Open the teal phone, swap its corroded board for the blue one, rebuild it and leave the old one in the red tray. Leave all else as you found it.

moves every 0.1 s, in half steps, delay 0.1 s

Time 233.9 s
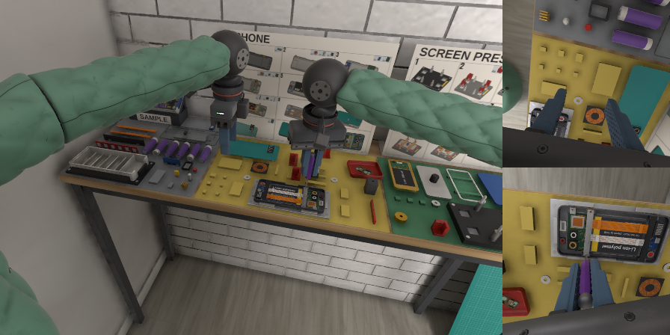C538 R536607383500600500401500490013e645566318 L489600399500600500521500598051e419544292

R500500497
R501502498
hold
hold
R501504498500544500500e484504501
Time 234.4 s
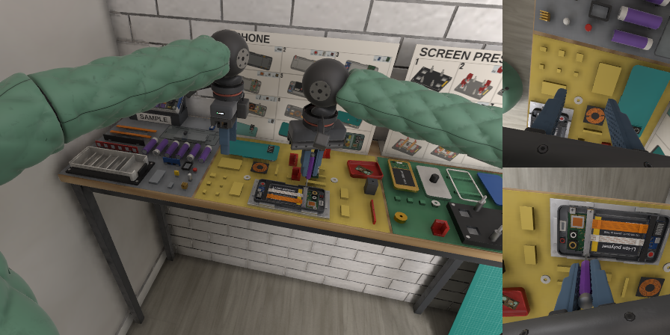C538 R536607383500600500401500490013e645566318 L489600399500600500521500598051e419544292

R502504497500590500500
R502504497500608500500e483502502
R502504497500608500500
R502504497500610500500e484498501
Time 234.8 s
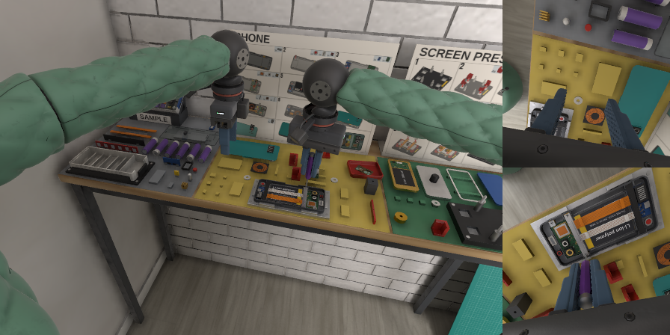C538 R536607383500600500413500549013e645565318 L489600399500600500521500598051e420544292

R501504498500614500500
R501504498498616499500
R501504498498614499500e482500501
R502504497500616500500
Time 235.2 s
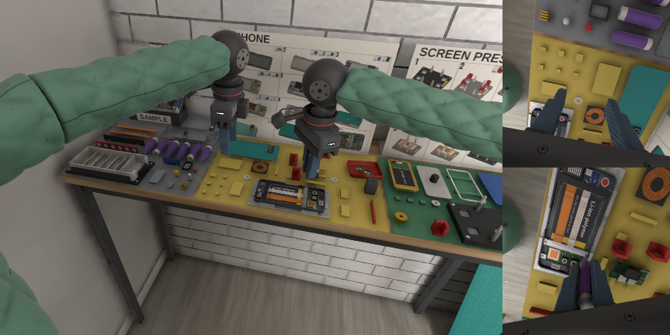C538 R536607383500600499477501597013e645563318 L489600399500600500521500598051e420544292

R502504497502616501500e486498502
R502504497500614500500
R500504497498612499500e480498500
R500504497500616500500
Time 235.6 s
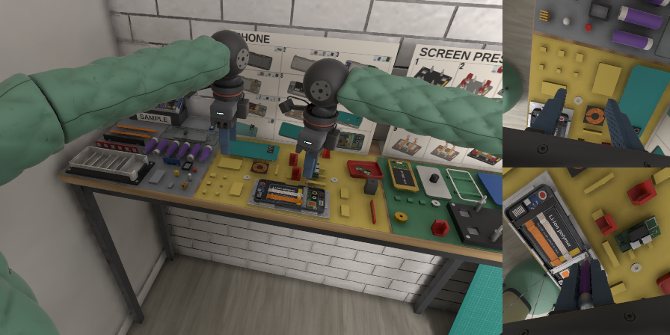C538 R536607383500600500558501582013e645560317 L489600399500600500521500598051e420544292

R501504496500614500500e484496501
R502504497500616500500
R501504498500614500500e486498499
R501504498500612500500e484492498
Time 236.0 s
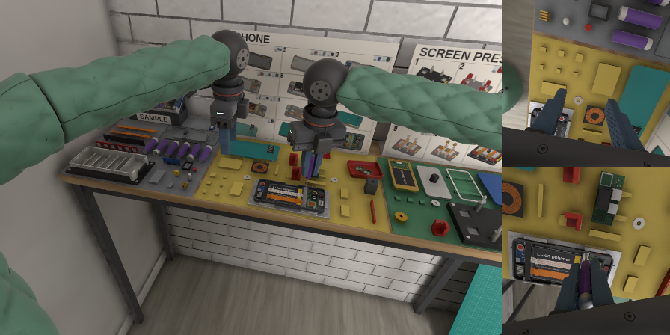C538 R536607383500600500599500512013e645556316 L489600399500600500521500598051e420544292

R501504498500616500500
R500504497500616500500e481490498
R500504497500614500500
R500504497501614498500
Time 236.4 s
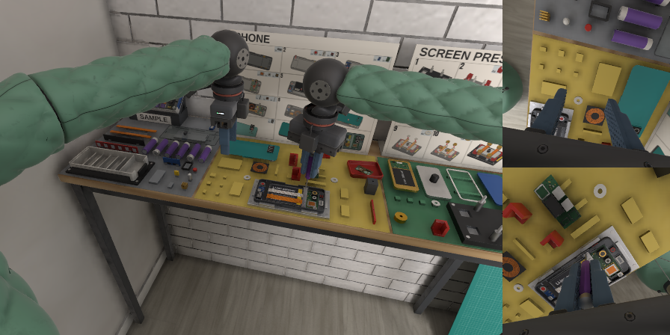C538 R536607383499600499575500433013e644552315 L489600399500600500521500598051e420544292

R501504498500614500500e481492498
R501504498502614501500
R502504497502612501500e482486497
R501502498500574500500
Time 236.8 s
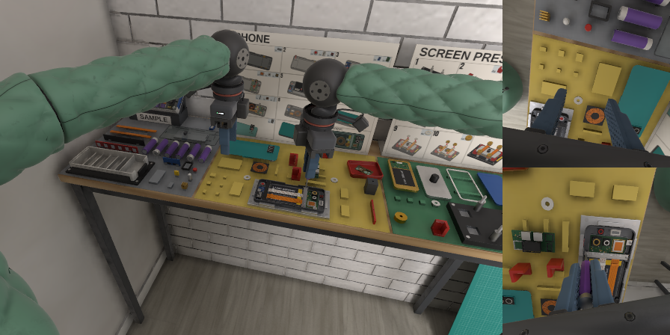C538 R536607383500600500500500400013e643547314 L489600399500600500521500598051e420544292

R501500498500532500500
R502494497
R502490497502498501500
R502488497500464500500
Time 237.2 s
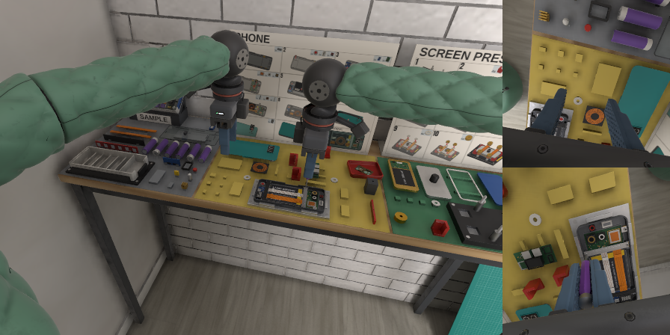C538 R536607383500600500477500403013e643544313 L489600399500600500521500598051e420544292

R501490496500420500500
R501494496500396500500e490536510
R501498498500392500500
R501496498500390500500e488536509
